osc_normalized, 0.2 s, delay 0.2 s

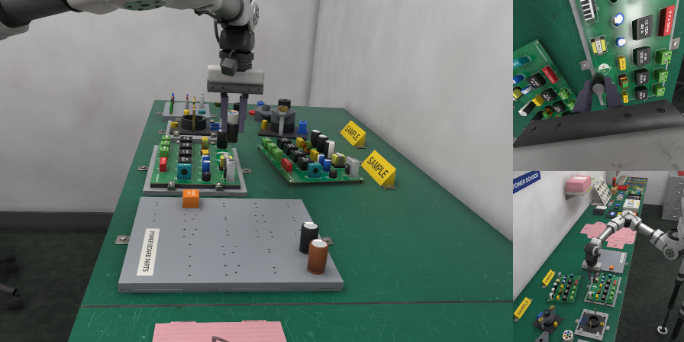R 709 170 81, 0 0 -100, -100 1 0, 24. Base. Camera 620 -818 342, 14 93 -34, 99 -12 7

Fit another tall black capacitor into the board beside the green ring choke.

[-0.015, 0.049, -0.040, 0.000, 0.000, 0.000, 1.00, 0.000, 0.000, 0.000]
